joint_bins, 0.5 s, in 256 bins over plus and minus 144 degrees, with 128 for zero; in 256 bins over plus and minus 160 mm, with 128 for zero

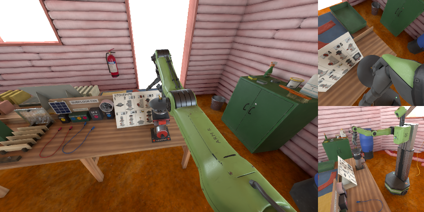R joints 87 4 29 -110 81, 714 -182 404, 4 59 -81, 14 -80 -58, 38, tips 15 -13 123, 20 42 63, 5 40 64, -12 103 121. Torso joints 721. Base. Head -18 36. Camera 134 -27 732, 77 -24 -59, -30 -95 0

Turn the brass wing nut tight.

128 128 127 129 181 102 128 128 128 128 128 128 128 128 128 129 130 129 128 128 128 128 128 128
